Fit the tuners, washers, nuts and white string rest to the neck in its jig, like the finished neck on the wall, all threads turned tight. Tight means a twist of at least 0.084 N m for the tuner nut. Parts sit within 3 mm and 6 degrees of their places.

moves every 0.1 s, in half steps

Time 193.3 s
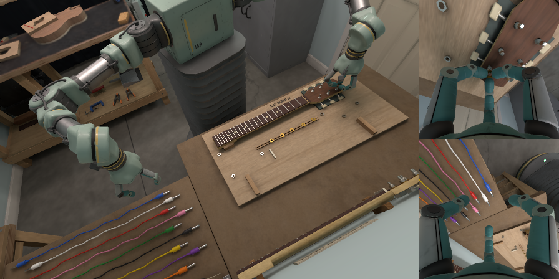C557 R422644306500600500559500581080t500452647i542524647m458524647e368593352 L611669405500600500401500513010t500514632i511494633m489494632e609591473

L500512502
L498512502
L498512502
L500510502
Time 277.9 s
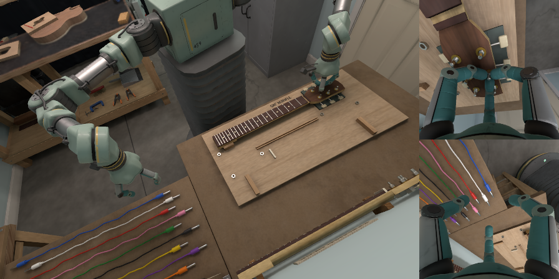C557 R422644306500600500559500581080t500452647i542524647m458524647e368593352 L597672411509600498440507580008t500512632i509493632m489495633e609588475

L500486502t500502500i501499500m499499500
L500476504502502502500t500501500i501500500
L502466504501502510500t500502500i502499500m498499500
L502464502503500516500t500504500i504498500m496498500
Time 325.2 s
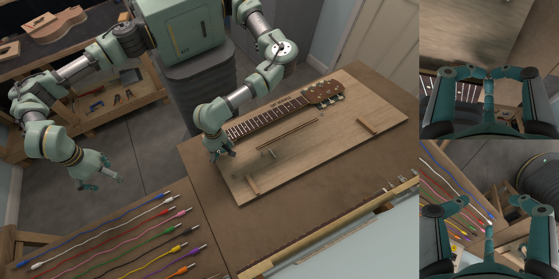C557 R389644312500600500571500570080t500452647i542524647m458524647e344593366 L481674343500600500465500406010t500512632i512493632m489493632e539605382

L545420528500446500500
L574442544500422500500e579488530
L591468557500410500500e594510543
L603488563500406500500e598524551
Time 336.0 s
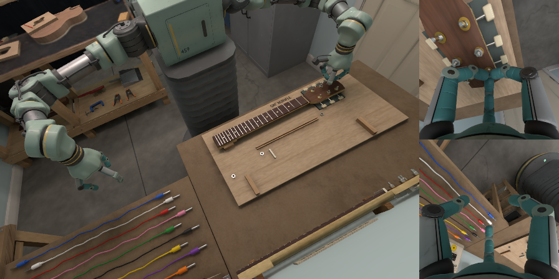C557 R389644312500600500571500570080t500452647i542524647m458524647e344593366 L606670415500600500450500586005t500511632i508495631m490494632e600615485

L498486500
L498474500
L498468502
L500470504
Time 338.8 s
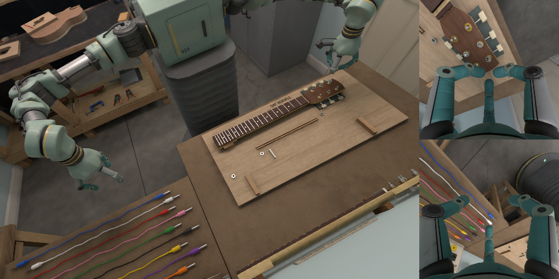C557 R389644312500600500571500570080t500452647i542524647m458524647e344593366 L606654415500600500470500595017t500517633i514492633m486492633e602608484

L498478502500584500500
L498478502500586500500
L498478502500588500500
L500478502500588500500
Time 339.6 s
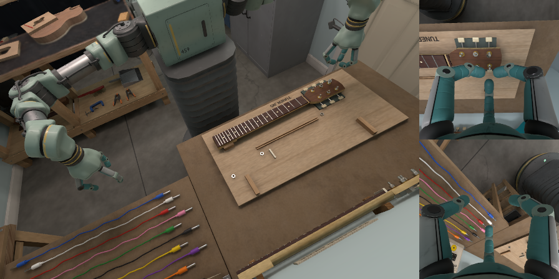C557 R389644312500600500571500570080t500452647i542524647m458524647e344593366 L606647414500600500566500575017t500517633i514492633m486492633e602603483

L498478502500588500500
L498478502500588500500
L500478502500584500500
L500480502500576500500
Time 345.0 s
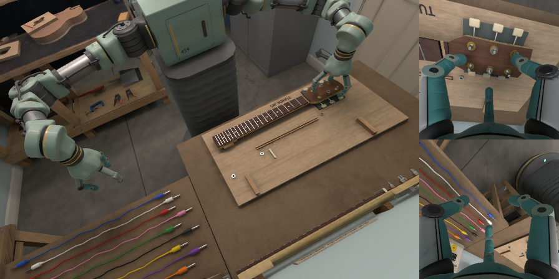C557 R389644312500600500571500570080t500452647i542524647m458524647e344593366 L600666402500600500544500590089t500552647i546473647m454474646e601617472

L503498510t500502500
L503498510
L504498508t500501500
L504498508
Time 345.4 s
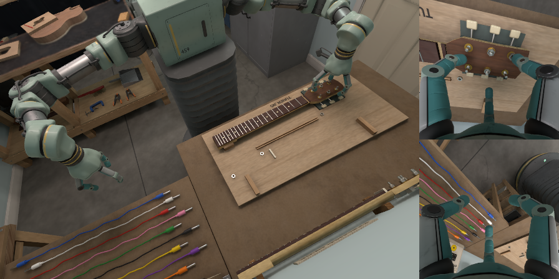C557 R389644312500600500571500570080t500452647i542524647m458524647e344593366 L601666403500600500544500590090t500553647i546473647m454474646e601616473

hold
hold
hold
L500490502
L500480502t500496500i496502500m504502500
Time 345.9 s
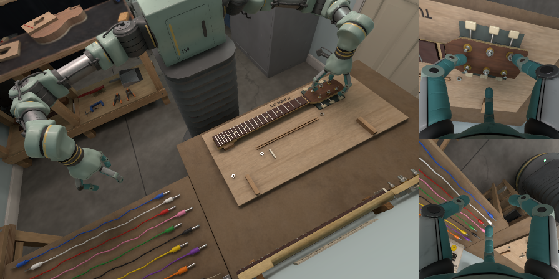C557 R389644312500600500571500570080t500452647i542524647m458524647e344593366 L601666404500600500544500590090t500553647i546473647m454474646e601616474

L500476504500496500500t500488497i490506496m511506496
L502478508500488500500i490506496
L503486512500474500500t500489493i490506492m511506492
L507492518498460500500t500489491i488507489m512507489
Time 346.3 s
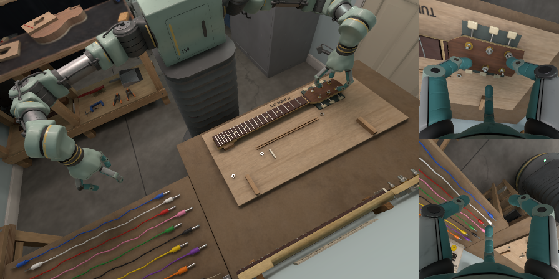C557 R389644312500600500571500570080t500452647i542524647m458524647e344593366 L601662405500600500539500592066t500541643i535480642m465480642e602615474

L509498522500450500500t500488490i489506491m511506491
L511500525500444500500t500490493i490506494m509506494
L511500525500442500500i492505498m508505498
L513498527500442500500i489506499m511507499
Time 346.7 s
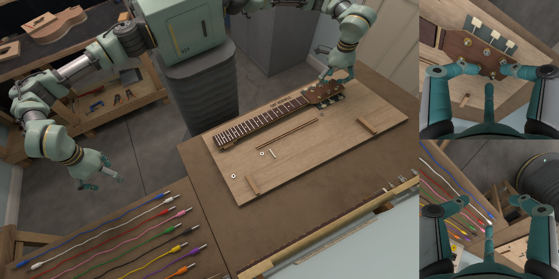C557 R389644312500600500571500570080t500452647i542524647m458524647e344593366 L603662408500600500509500600038t500528633i523487633m477487633e601615478

L511498527500442500500t500497499i490506500m510505500
L511498527500442500500t500495500i495503500m505502500
L509500524500444500500t500492500i497502500m503502500
L509502522500448500500t500499500i498501499m501501499
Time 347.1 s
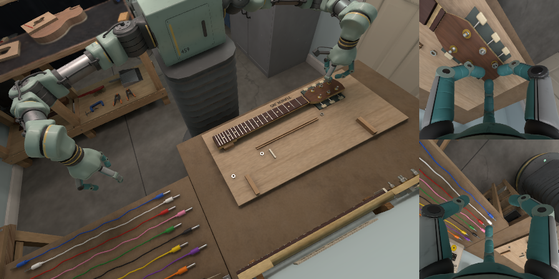C557 R389644312500600500571500570080t500452647i542524647m458524647e344593366 L605662412500600500474500597022t500523633i514492633m486491633e601615482

L507506518500454500500t500497497i493504496m507504496
L505508514500462500500t500495500i499501500m501501500
L504510508500472500500m500500501
L502510506500482500500t500496501
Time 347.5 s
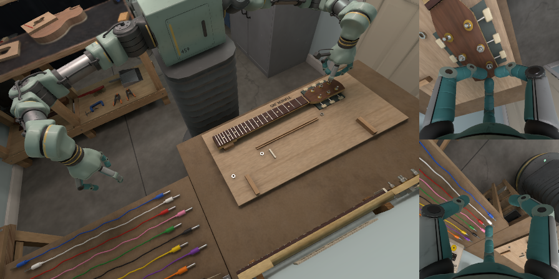C557 R389644312500600500571500570080t500452647i542524647m458524647e344593366 L606664415500600500452500588014t500518632i512493632m488493632e600615484

Lt500499499i499501499m502501499
Lt500498500i501499500m499499500
hold
hold
hold
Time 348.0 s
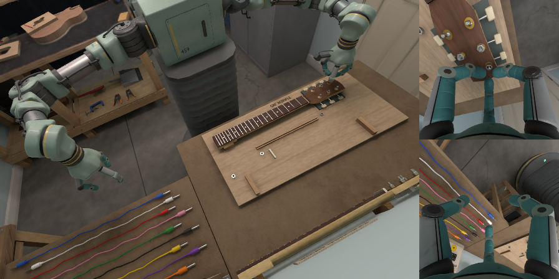C557 R389644312500600500571500570080t500452647i542524647m458524647e344593366 L606665415500600500448500586015t500515633i513492632m487492632e600616484

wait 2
L500510502500496500500
L500522502498492500500
L498528502
L498526504
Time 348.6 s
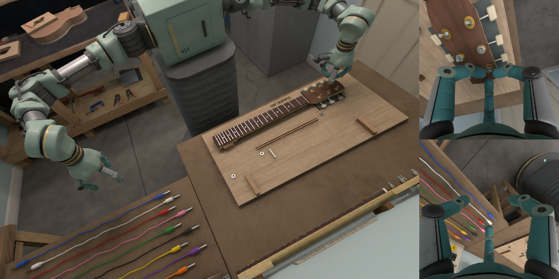C557 R389644312500600500571500570080t500452647i542524647m458524647e344593366 L606668415500600500446500584015t500515633i513492632m487492632e600618485

L500520502500498500500
L500518502
L500512502
Lt500496500i497502500m503502500
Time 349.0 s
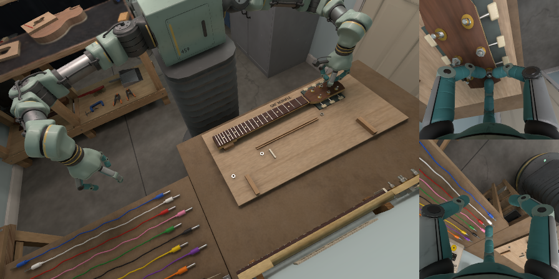C557 R389644312500600500571500570080t500452647i542524647m458524647e344593366 L607671415500600500445500584015t500515633i513492632m487492632e599619485

L498502502t500495500i496502500m504503500
Lt500495500i496503500
Lt500501500i496503500m502501500
Lt500498498i498501498m502501498
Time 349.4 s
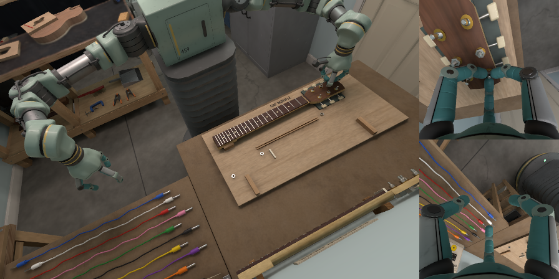C557 R389644312500600500571500570080t500452647i542524647m458524647e344593366 L606672415500600500445500584009t500512633i510494633m489494633e599620485

Lt500496497i496502496m505503496
hold
hold
L500500504500548500500i497502498
L500500504498598500500
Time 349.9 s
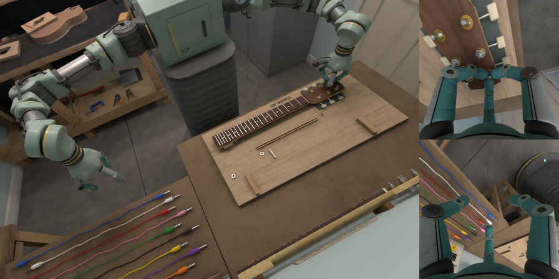C557 R389644312500600500571500570080t500452647i542524647m458524647e344593366 L606672415500600500449500586008t500512633i510494632m489494632e599619485

L500500502498636500500
L500500502498646500500t500497498
L500500502498648500500
L500500502498650500500
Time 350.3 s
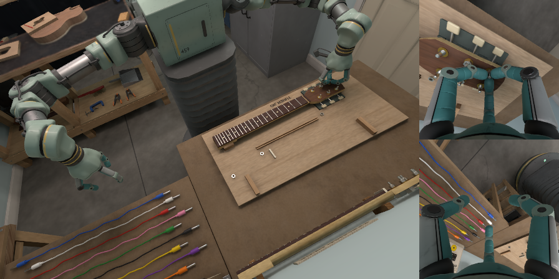C557 R389644312500600500571500570080t500452647i542524647m458524647e344593366 L606672415499600499527501596008t500512633i509494632m490494632e600614485

L500502502496650498500t500496497i496504497
L500500502496650498500t500495497m505504496
L500500502496650498500
L500500502496650498500t500494497i495505496m506504495
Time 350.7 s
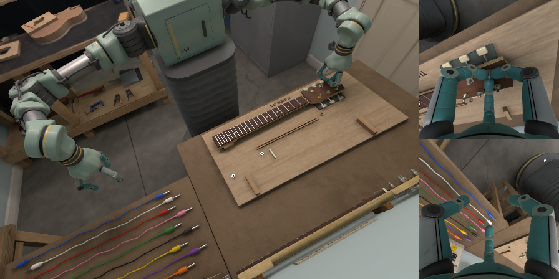C557 R389644312500600500571500570080t500452647i542524647m458524647e344593366 L606672415499600498591502540008t500512632i510494632m490494632e601611486

L500500502496648498500
L500500502496648498500
L500500502496648498500
L500500502494650498500
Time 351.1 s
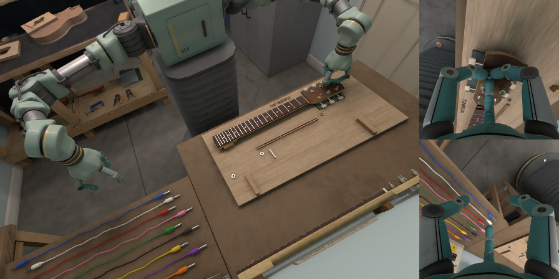C557 R389644312500600500571500570080t500452647i542524647m458524647e344593366 L606672415498600498590501456008t500512632i510494632m490494632e601609486

L498500502494648498500
L498500502494648496500
L498500502494648496500
L498500502494650496500
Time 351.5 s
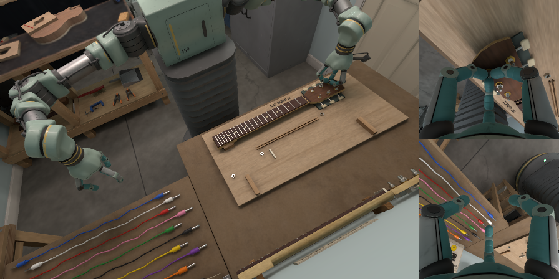C557 R389644312500600500571500570080t500452647i542524647m458524647e344593366 L606672415497600497524497403008t500512633i510494632m490494632e601607487

L498500502494650496500
L498500502494648496500
L498500502494648496500
L498500502494648496500
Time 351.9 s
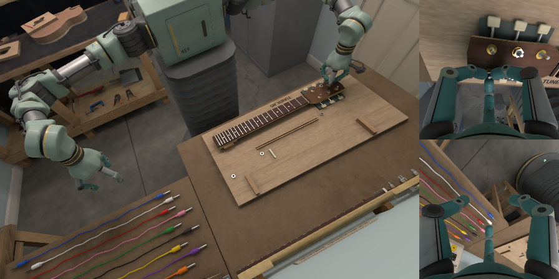C557 R389644312500600500571500570080t500452647i542524647m458524647e344593366 L606672415497600496441495419008t500512633i510494632m490494632e602606487

L498500502494648494500
L498500502494648494500
L498500502494648494500
L498500502494640496500
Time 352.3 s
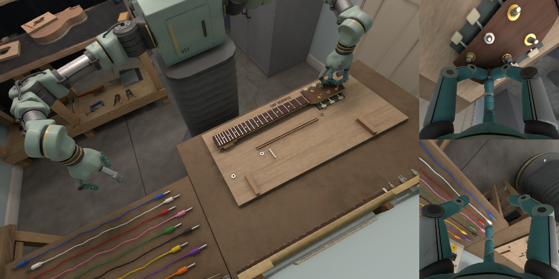C557 R389644312500600500571500570080t500452647i542524647m458524647e344593366 L606672415497600496400496493008t500512633i510494632m490494632e602605487

L498500502496600496500
L500500502498554498500
hold
hold
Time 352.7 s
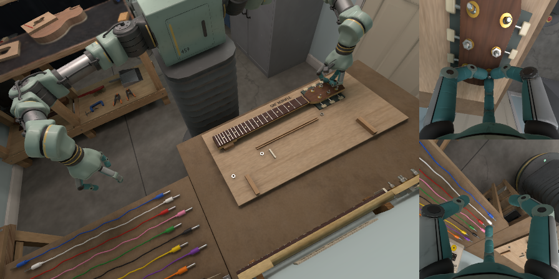C557 R389644312500600500571500570080t500452647i542524647m458524647e344593366 L606672415496600496407498537008t500512633i510494632m490494632e602604487

Li495506496m506505496
Lt500496497i496505497m504504497
L498496502t500499499i499502499m502501499
L498494502500492500500t500501500i501499500m499500500
L498490502500452502500t500502500i502499500m498499500
L500488502502404504500
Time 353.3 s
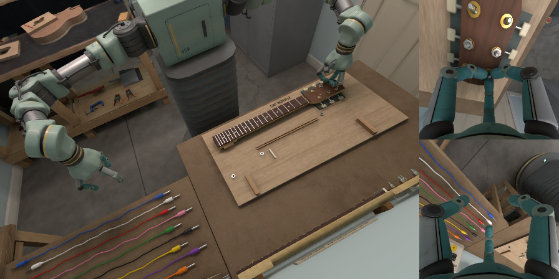C557 R389644312500600500571500570080t500452647i542524647m458524647e344593366 L606671415496600496405498531009t500512632i511494632m489494632e602604487

L500490502504368506500t500502500
L500494502506356506500
L500496502506352506500
L500498502506352506500
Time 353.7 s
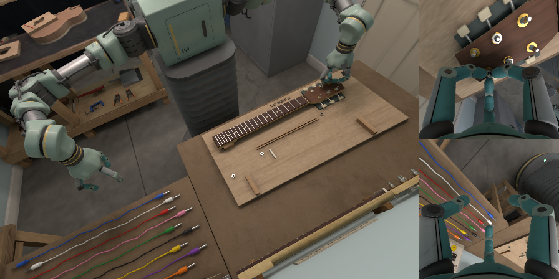C557 R389644312500600500571500570080t500452647i542524647m458524647e344593366 L606670415496600496412495454012t500514633i512493632m488493632e602605487

L498498502506352506500
L498498502506352506500i501500500m500500501
L498498502506352506500
L500496502506352506500
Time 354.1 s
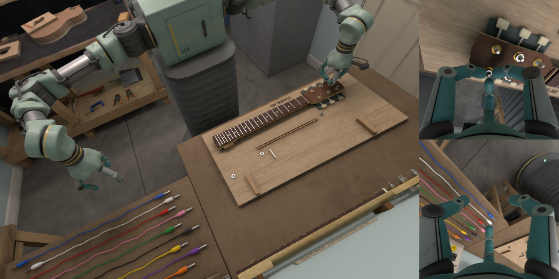C557 R389644312500600500571500570080t500452647i542524647m458524647e344593366 L606670415496600496479495402013t500514632i512493632m488493633e601606487

L500498502506352506500
L500498502506352506500
L498498502506352506500
L498498502506352506500
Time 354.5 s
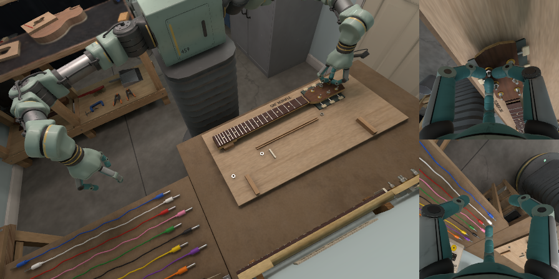C557 R389644312500600500571500570080t500452647i542524647m458524647e344593366 L606670415496600496561499421013t500514632i513493632m488493633e601607487

L498498502506352506500
L500498502506352506500
L500498502506352506500
L500498502506352506500
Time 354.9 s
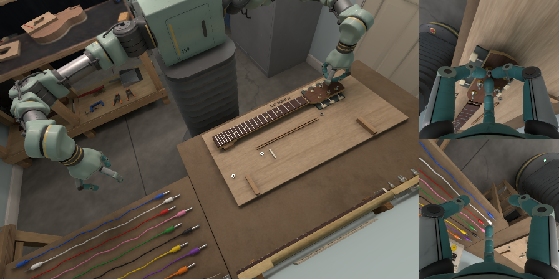C557 R389644312500600500571500570080t500452647i542524647m458524647e344593366 L606670415496600496600504496013t500514632i513493632m488493633e601609487

L498498502506352506500
L498498502506352506500
L498498502506352506500
L500498504506352506500
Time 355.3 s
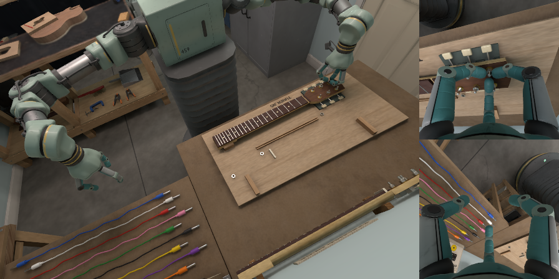C557 R389644312500600500571500570080t500452647i542524647m458524647e344593366 L606670414496600496567506574013t500514632i513493632m488493633e601611487

L500500504506352506500
L500504502506360506500
L498506502504400504500
L500508502t500496500i497502500m504502500
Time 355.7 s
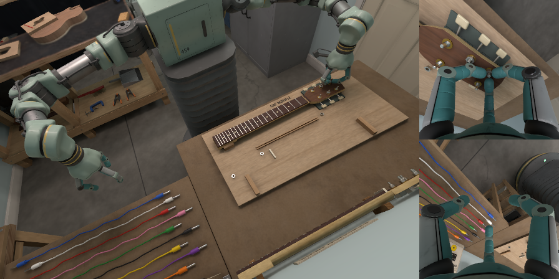C557 R389644312500600500571500570080t500452647i542524647m458524647e344593366 L606671415496600496493504600013t500514632i513493632m488493633e600614487

Lt500495500i496502500m505503500
Lt500495500
L498500502t500501500i496502500m500500499
Lt500498498i497501498m503503497
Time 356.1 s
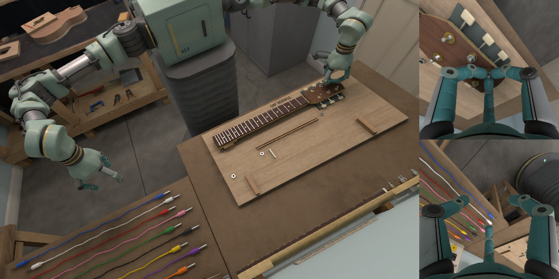C557 R389644312500600500571500570080t500452647i542524647m458524647e344593366 L606672415496600496485504599008t500512633i510494633m490494634e600614487

Lt500497497i495503496m506504495
L500502502500508500500
L500502504498548498500i496502497
L500502504496596496500m506503497
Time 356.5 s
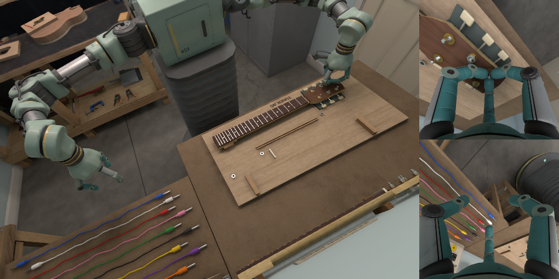C557 R389644312500600500571500570080t500452647i542524647m458524647e344593366 L606672414496600496492504600008t500512632i510494633m490494633e600614487

L500502504494632496500
L500500502492646496500
L500502502492650494500
L500502502492650494500t500496498i495503496m506504496
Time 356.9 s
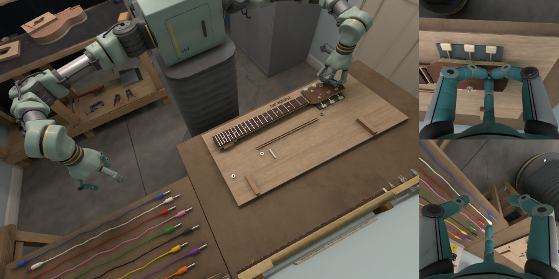C557 R389644312500600500571500570080t500452647i542524647m458524647e344593366 L606672415496600495565507576008t500512632i510494632m490494633e601611488

L500502502492650492500i494504495m507505495
L500502502492650494500t500495497i493504495m508505495
L500502502492650492500
L500502502492650494500t500494497i492505494m509506494
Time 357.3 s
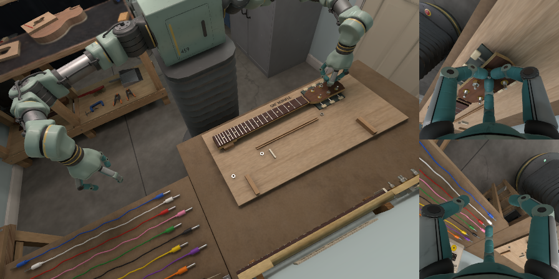C557 R389644312500600500571500570080t500452647i542524647m458524647e344593366 L606672415495600495600505499008t500512632i510494632m490494633e601609488

L500502502492650492500t500493496i491505493m510506493
L500502502492650492500
L500502502492650492500
L500502502492650492500
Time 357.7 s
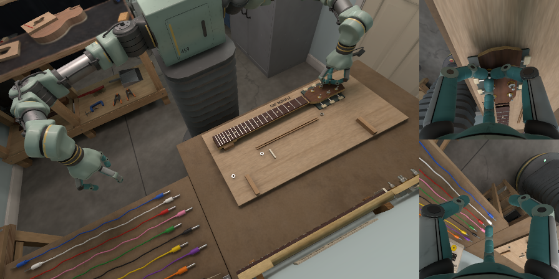C557 R389644312500600500571500570080t500452647i542524647m458524647e344593366 L606672415495600494563499423008t500512633i510494632m490494633e601607488

L500502502492650492500
L500502502490650491500
L498502502490650491500
L498502502490650491500
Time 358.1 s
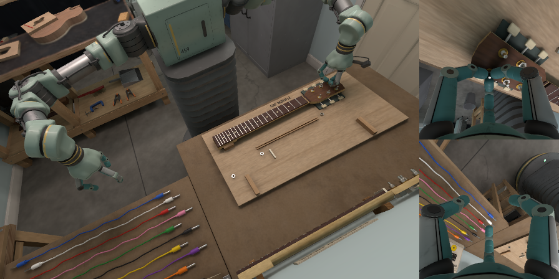C557 R389644312500600500571500570080t500452647i542524647m458524647e344593366 L606672415495600494482493402008t500512633i510494632m490494633e601606488

L498502502492650492500
L498502502492650492500
L498502502492650492500
L498502502490650491500
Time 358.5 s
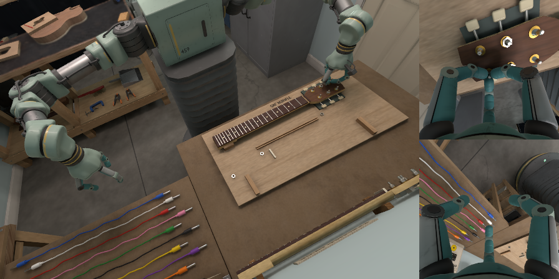C557 R389644312500600500571500570080t500452647i542524647m458524647e344593366 L606672415495600494413492451008t500512633i510494632m490494633e601605488

L498502502490650491500
L498502502490650491500
L498502502490650491500
L498502502492642492500
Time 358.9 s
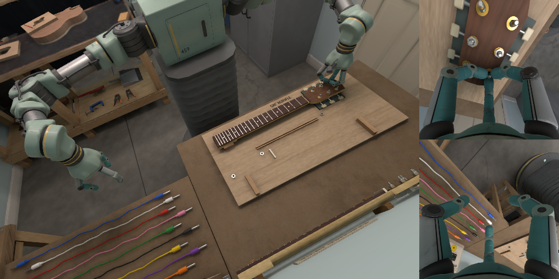C557 R389644312500600500571500570080t500452647i542524647m458524647e344593366 L606672415494600493407497535008t500512633i510494633m490494633e601604488

L498502502494602494500
L498502502496556496500
hold
hold
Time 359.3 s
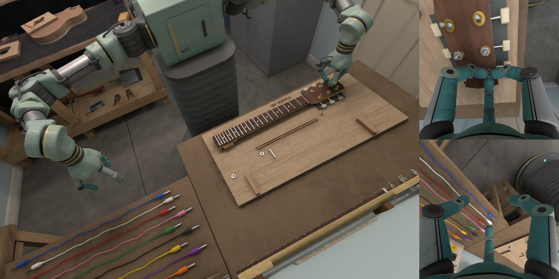C557 R389644312500600500571500570080t500452647i542524647m458524647e344593366 L606672415494600493431501572008t500512632i510494633m490494633e601604488

hold
L498498502t500495497i493504495m507505496
L498496502500492502500t500498499i497502498m502502499
L498490502504452504500t500501500i501500500m499500500
L498488502506406506500t500502500i502499500m498499500
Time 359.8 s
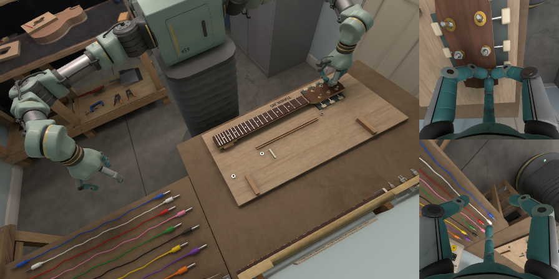C557 R389644312500600500571500570080t500452647i542524647m458524647e344593366 L606672415494600493426500568008t500512633i510494633m490494633e601604488

L498488502508370508500t500503500
L498492502508358508500t500502500
L500494502507354510500i501499500m499499500
L500498502509352510500
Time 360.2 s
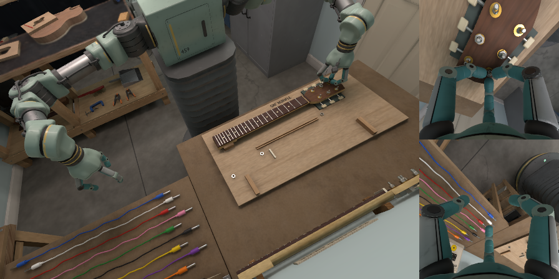C557 R389644312500600500571500570080t500452647i542524647m458524647e344593366 L606670415494600493400494496012t500514633i512493633m488493633e601604488

L500498502509352510500
L500500502509352510500m499500500
L500498502508352508500
L498498502508352508500
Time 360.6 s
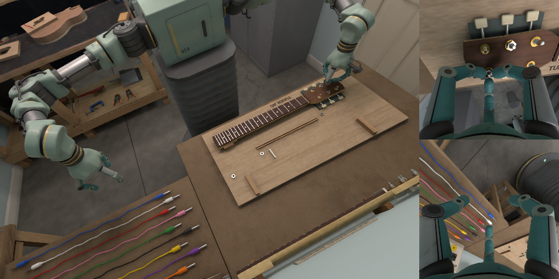C557 R389644312500600500571500570080t500452647i542524647m458524647e344593366 L607671415494600493440491421013t500514632i513493633m488493633e601605488

L498496502507352510500
L498498502509352510500
L500498502509352510500
L500498502509352510500
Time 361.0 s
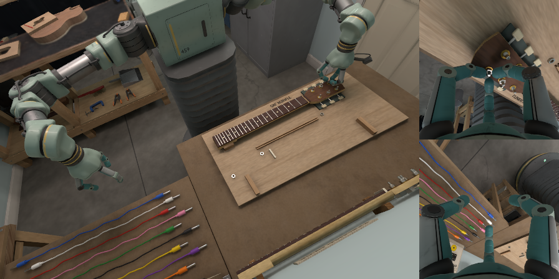C557 R389644312500600500571500570080t500452647i542524647m458524647e344593366 L606670415494600493523495403013t500514632i513493633m487493633e601606488

L500498502508352508500
L498498502508352508500
L498498502509354510500
L498498502509354510500
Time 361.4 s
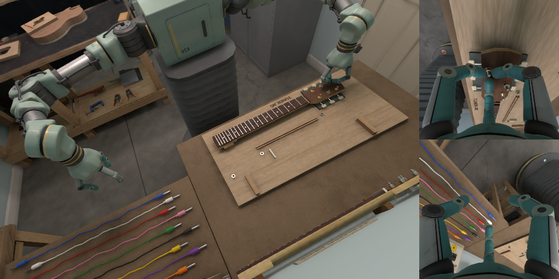C557 R389644312500600500571500570080t500452647i542524647m458524647e344593366 L606670415494600493589502454013t500514632i513493633m487493633e601607489

L500498502509352510500
L500498502509352510500
L500498502507352510500
L498498504507352510500e500504496
